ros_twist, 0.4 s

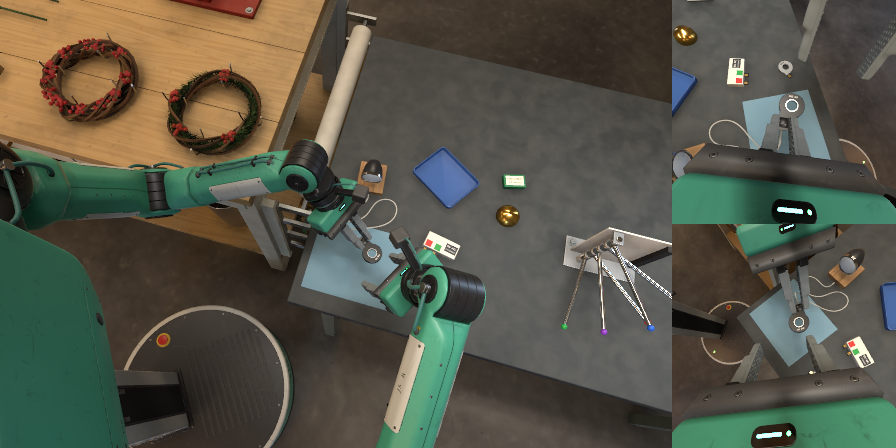R 573 26 1054, -22 46 -86, 91 42 -1, 64. L 570 115 1000, 35 -55 -76, -85 -53 -1, 14. Camera 428 -118 1850, 12 31 -94, 94 -35 0

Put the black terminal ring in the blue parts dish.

right_twist: {linear: {x: -0.012, y: -0.054, z: 0.027}, angular: {x: 0.00, y: -0.01, z: -0.01}}
right_gripper: {position: 0.090}
left_twist: {linear: {x: 0.200, y: 0.087, z: -0.002}, angular: {x: 0.02, y: 0.01, z: 0.04}}
left_gripper: {position: 0.008}
